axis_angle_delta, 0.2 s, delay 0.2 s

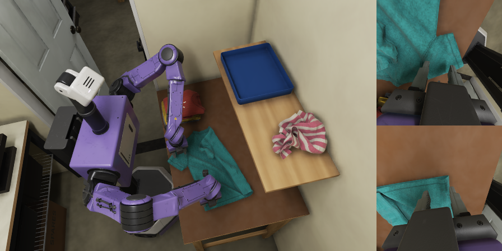R 477 -198 61, 0 0 -100, -94 -35 0, 45. L 326 43 60, 0 0 -100, -93 -38 0, 45. Base. Camera 490 -502 1223, -9 52 -85, 100 4 -8

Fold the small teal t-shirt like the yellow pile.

right position: 0.2 -0.2 -3.3; rotation: -0.01 -0.02 1.00 2.2
left position: -2.1 -1.5 -3.3; rotation: 0.14 -0.07 0.99 0.6
base: 0.0 0.0 0.0
